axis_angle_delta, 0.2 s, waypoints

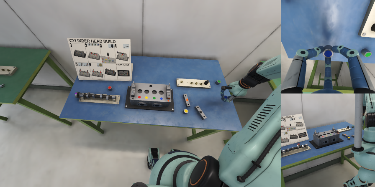R 415 -319 77, 0 0 -100, 90 -43 0, 25, tips 0 -20 146, 18 10 147, -18 10 146. Base. Camera 38 214 736, 49 3 -87, 7 -100 0

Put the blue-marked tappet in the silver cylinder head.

position: 0.0 4.6 2.6; rotation: 0.04 0.04 1.00 6.1; gripper: 1.0; thumb: 0.0 0.9 -0.4; index: -1.1 -0.6 -0.5; middle: 1.1 -0.7 -0.5
base: 0.0 0.0 0.0
